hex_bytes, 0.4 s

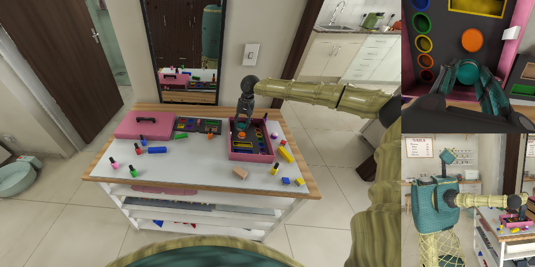R 226 560 683, 0 100 0, -96 0 27, 43. Base. Head -7 43. Camera 617, 0 68 73, 100 0 0

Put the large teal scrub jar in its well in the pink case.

8057F6877800800800AA9800800800800800
